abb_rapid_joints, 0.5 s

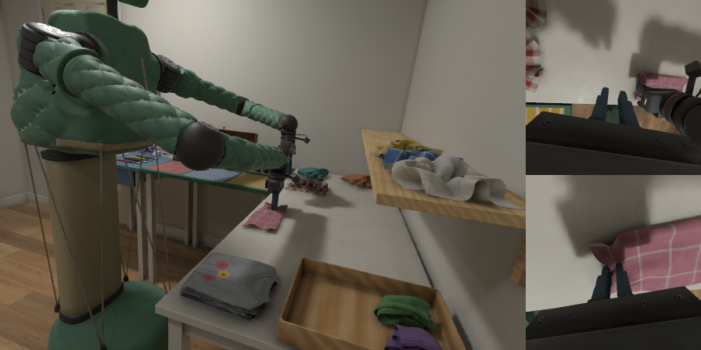R joints 69 7 -97 89 -112 81 81, 658 218 793, 1 -2 -100, 8 -100 2, 11. L joints 53 70 -67 118 -103 68 43, 669 365 926, 17 -25 -95, -4 -97 24, 18. Torso joints 751. Base. Camera 931 -849 1213, -29 92 -25, 94 32 8
T_ROB_R: MoveAbsJ [69.0,6.6,-97.1,89.0,-111.8,81.4,81.1], vmax, fine, tool0;
T_ROB_R: g_MoveTo 11.1;
T_ROB_L: MoveAbsJ [53.3,70.4,-66.8,117.6,-103.0,67.7,43.4], vmax, fine, tool0;
T_ROB_L: g_MoveTo 18.4;
Set_torso [750.5];
Set_base [0.0,0.0,0.0];

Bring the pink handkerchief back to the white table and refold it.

T_ROB_R: MoveAbsJ [69.0,6.9,-97.2,89.0,-111.9,81.4,80.9], vmax, fine, tool0;
T_ROB_R: g_MoveTo 0.0;
